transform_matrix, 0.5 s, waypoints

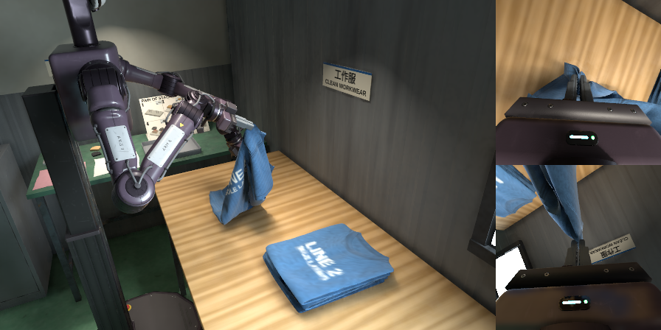R 505 -191 443, 86 0 -51, 20 93 32, 3. L 584 41 186, 43 0 -90, 26 -96 13, 5. Base. Camera 98 -1240 842, 31 84 -44, 92 -38 -6
right matrix: -0.471 0.196 0.860 0.505 0.379 0.926 -0.004 -0.191 -0.797 0.324 -0.510 0.443; gripper: 0.003
left matrix: 0.864 0.264 0.429 0.584 0.293 -0.956 -0.002 0.041 0.410 0.127 -0.903 0.186; gripper: 0.005
base: 0.000 0.000 0.000

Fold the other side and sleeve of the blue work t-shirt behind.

right matrix: -0.445 0.033 0.895 0.537 0.040 0.999 -0.016 -0.196 -0.895 0.029 -0.446 0.477; gripper: 0.001
left matrix: 0.742 0.377 0.554 0.632 0.463 -0.886 -0.016 0.068 0.485 0.268 -0.833 0.256; gripper: 0.003
